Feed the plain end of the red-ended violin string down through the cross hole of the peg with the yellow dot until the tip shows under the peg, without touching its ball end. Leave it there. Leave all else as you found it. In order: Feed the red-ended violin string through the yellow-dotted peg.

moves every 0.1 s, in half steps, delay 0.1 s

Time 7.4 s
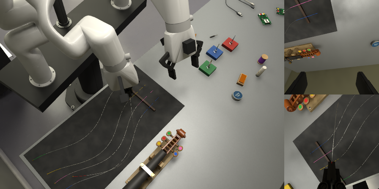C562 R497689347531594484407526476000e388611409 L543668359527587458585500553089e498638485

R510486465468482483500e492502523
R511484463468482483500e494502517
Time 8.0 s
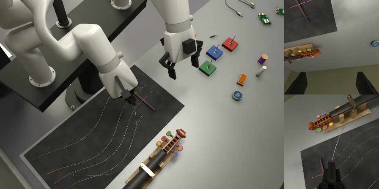C562 R499685337548580464417528452000e387612412 L543668359527587458585500553089e498638485

R509486462467480485500
R510486465467480485500
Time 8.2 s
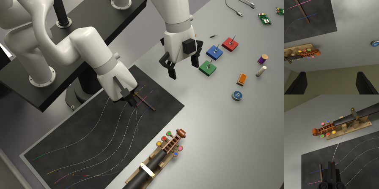C562 R500683333555573459422527444000e387611411 L543668359527587458585500553089e498638485

R509486462468482483500
R511486463468482483500
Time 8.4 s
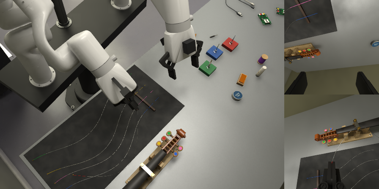C562 R501681330561565455428523435000e388611408 L543668359527587458585500553089e498638485

R512486466467480485500
R511486463467480485500
